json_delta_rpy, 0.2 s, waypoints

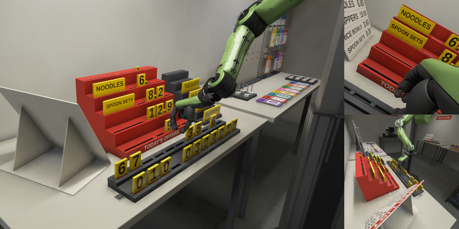R 185 -593 118, 10 -15 -98, -32 -94 12, 18, tips 15 30 124, 24 63 126, 6 63 126, -10 40 66. Base. Camera 1074 -369 526, -90 -26 -36, -30 95 7

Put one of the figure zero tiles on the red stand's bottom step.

{"arm": {"position": {"x": 22.0, "y": 32.2, "z": -10.4}, "rotation": {"roll": 2.9, "pitch": 3.5, "yaw": 0.1}, "thumb": {"thumb_x": -0.1, "thumb_y": 0.1, "thumb_z": 0.0}, "middle": {"middle_x": 0.0, "middle_y": 0.1, "middle_z": 0.1}, "ring": {"ring_x": 0.0, "ring_y": 0.4, "ring_z": 0.5}}}
